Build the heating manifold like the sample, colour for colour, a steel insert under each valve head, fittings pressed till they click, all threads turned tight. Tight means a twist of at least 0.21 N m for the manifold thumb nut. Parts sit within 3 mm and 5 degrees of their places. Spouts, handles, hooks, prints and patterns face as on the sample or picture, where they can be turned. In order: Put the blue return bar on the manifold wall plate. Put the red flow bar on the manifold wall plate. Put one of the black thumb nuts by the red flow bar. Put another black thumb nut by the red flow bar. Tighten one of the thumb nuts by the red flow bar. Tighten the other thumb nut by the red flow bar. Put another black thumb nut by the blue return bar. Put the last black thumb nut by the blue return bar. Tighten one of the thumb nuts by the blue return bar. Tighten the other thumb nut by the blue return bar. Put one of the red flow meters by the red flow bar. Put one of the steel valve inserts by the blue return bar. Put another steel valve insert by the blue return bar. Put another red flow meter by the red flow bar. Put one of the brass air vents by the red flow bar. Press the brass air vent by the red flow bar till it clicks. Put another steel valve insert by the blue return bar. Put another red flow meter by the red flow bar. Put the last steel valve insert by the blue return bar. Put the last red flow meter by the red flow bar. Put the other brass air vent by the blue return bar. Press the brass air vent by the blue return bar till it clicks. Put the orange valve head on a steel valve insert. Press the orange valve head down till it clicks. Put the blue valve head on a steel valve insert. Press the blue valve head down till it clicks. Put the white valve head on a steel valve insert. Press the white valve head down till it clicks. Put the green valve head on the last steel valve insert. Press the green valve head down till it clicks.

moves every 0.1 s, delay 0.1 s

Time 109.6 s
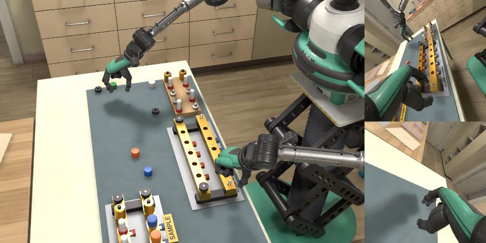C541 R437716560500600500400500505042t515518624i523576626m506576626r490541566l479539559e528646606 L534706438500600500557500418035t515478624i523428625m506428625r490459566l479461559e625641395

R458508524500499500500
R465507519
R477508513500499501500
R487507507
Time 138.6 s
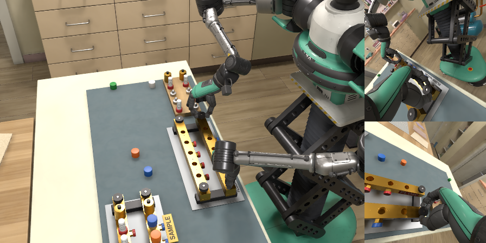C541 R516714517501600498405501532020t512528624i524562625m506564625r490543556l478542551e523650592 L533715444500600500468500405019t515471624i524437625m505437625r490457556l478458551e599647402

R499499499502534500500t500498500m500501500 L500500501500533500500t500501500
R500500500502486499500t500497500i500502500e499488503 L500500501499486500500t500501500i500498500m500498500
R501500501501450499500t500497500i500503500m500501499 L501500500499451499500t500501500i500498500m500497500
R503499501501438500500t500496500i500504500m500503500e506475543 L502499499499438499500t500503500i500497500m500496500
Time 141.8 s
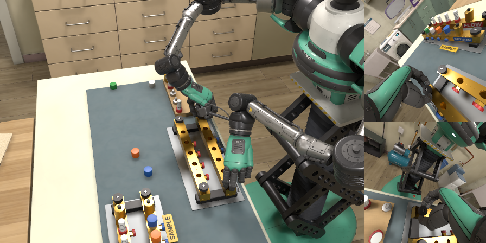C541 R515713516500600500599500483022t515529624i523567625m506565625r490540566l479539559e522643591 L532715444500600500518500598020t515471625i524437625m506435626r490460564l479460557e595657406

R501500501500559501500t501507498i500497499l501501497e519496551 L501500500500559501500t500487496r500500497l500500498
R501500501500563501500t501508498i500496499m500496499r500500497l501501497 L501500500500563501500t500485495i499506498m500507497l500500498
R501500500500559500500t502510498i499496499m500495499r500500497 L501500500500559500500t499483495i499507498m500508497r500500497l501499498
R501500500500554500500t503511497i499495499m500494498l500500498e520489534 L500500499500553501500t499483495r500500497l501499498
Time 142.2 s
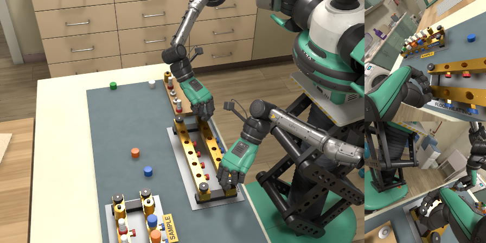C541 R515713517499600501558501418020t514530624i524566625m506564625r490540562l479540556e530642610 L532715445500600500583500556019t517471624i524437625m506436626r490460561l479460555e614650397

R501500500500549501500t503513497r500500497l500500498 L500500499501548501500l500499498
R501500500500544501500t503513496i499495499l500500498 L500500499501543501500r500499498l500500498e525484495
R501500499499540501500t503514496i499493498m499493497r500501497l500501498 L500500499501540500500
R501500499499538500500l500501498 L500500499501538500500t498484495r499499498l500499498
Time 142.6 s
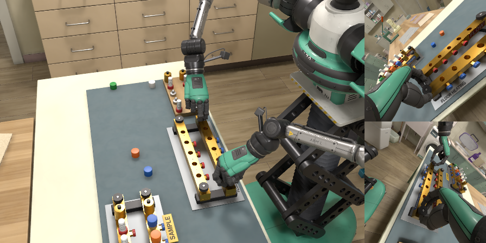C541 R515713517500600501497501400019t514530624i523566625m507564625r490540559l479540553e535638618 L533715445500600499600499496018t516470625i524437625m506436626r491460558l479459552e624644395

R501500499499539501500t504515496 L500500499501538500500
R501500499500540501500i499494499r499501499l500501499 L500500499501539501500
R500499498500541501500 L500500499500539501500r500498499
R500499498500543501500 L499500499500541501500
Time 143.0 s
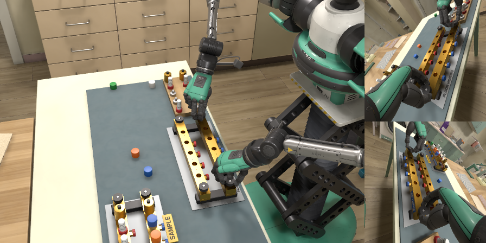C541 R516713517501600500446501416019t514530624i523565625m506563624r490541557l478541551e536641618 L533715444501600500584499445019t516470624i524437625m506436626r490459556l478458551e624643395

R500499498499546501500m500494498r500501499 L499500500501545500500
R500499498499549501500 L499500500501549500500e469505505
R500499497500554501500 L499500500501555500500
R500500497501560501500e473516443 L499500500500560501500
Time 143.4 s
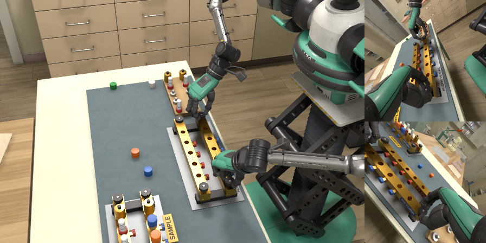C541 R516714517501600499407501464019t514530624i523565625m506563625r490542556l478542551e529646607 L533715444500600500536500407019t516470624i524438625m506436626r490457556l478458551e613645397

R499500497501563501500 L499500501500563500500
R499500498501564501500t504513497i500496499m500495499r500501500e483513439 L499500501500564500500t498487496i499506498m501507497e446503524
R499500498501564501500t502505499i500499500m500498500e486499443 L499500502500565500500t499495499i500502499m500503499
R499499498501559501500t501500500i500501500m500501500r500499500e490493452 L499499502500559500500t501500500i500499500m500499500
